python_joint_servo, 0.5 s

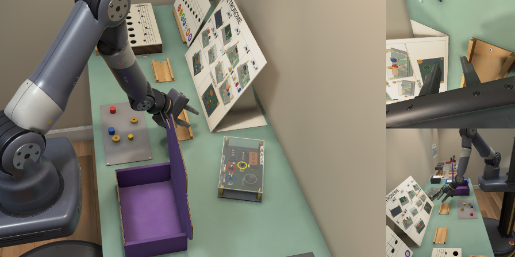R joints -36 57 104 30 -28 68, 516 263 62, 68 20 -70, -63 -33 -71, 38. Torso joints 566. Base. Camera 290 -728 1054, 16 68 -71, 98 -21 3
arm.servo_j([-0.622, 0.991, 1.808, 0.530, -0.484, 1.194])
arm.gripper.move(0.038)
torso.move(0.566)
base.move(0.000, 0.000, 0.000)

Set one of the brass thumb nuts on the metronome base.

arm.servo_j([-0.711, 0.894, 1.763, 0.212, 0.136, 1.038])
